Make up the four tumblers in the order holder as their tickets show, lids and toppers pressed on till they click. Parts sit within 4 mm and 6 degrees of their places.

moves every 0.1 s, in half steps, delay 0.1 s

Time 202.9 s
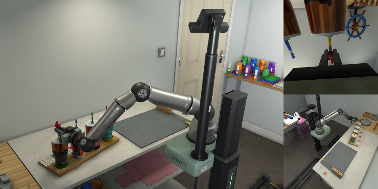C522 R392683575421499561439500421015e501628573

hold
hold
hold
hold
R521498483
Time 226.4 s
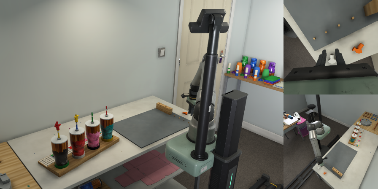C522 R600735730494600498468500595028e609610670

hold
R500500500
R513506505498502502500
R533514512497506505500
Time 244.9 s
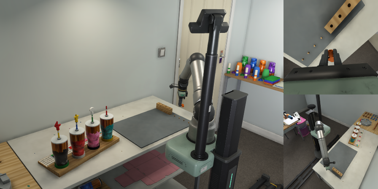C522 R577722746499600507495492600015e585608671

R438464443515460473500
R431466441513460475500
R427470439513462475500
R426470435513462475500
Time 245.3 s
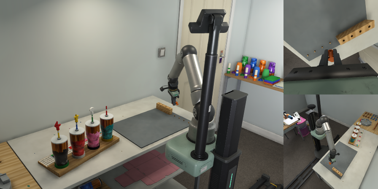C522 R562715733514597521463485592015e568595657

R426470435513462475500
R426470437513464475500
R424470438513464475500
R424470438513462475500
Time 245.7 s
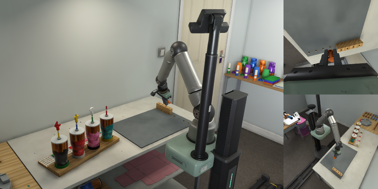C522 R545708719524590537436486576015e551588640

R424468438513462475500
R422468436513464475500
R422468436513464475500
R422470436514462477500
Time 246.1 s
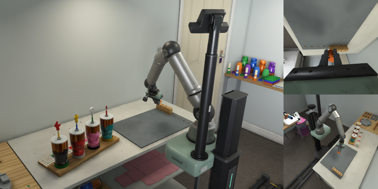C522 R530702707527582551417493556015e542585626

R418470437517462484500e471492418
R416468439521464494500
R416468437525464501500
R416468437527462505500
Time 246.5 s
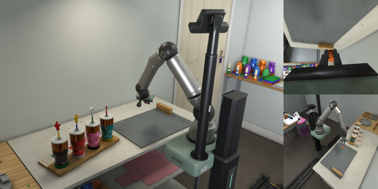C522 R512695693517571569405495529015e536583609

R414468436528462507500
R412466436526462507500
R412466436526462507500
R412466436528462507500
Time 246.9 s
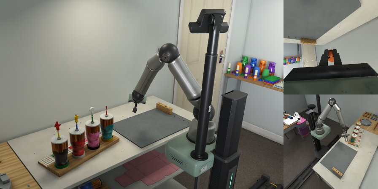C522 R491686677489553584401487495015e535582590

R411466434528462507500
R413466432526462509500
R415466432526462509500
R412466430528462507500e487512468
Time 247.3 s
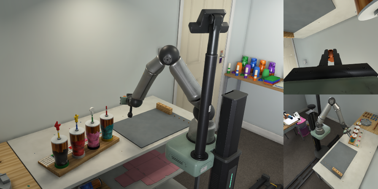C522 R471679662461534586408485464015e535583583

R412468430530460506500e483516467
R417470431530458508500e480518473
R424474438528458509500e476520482
R431480442528460509500e473524485
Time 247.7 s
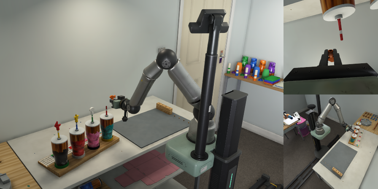C522 R453672647435513575424492435015e530587577

R435488442524466507500
R439496443517474505500
R453512459511486502500
R470526473
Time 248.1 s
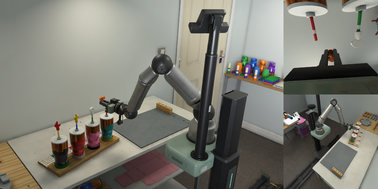C522 R441671636421501562438499421015e526591575

R485520487
hold
R500500502
hold
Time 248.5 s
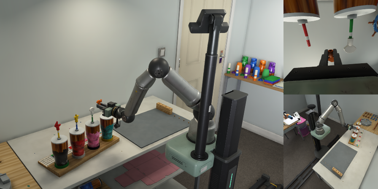C522 R438674634421500561439500421015e522595573

hold
hold
R511502514
R522504530
R533504542
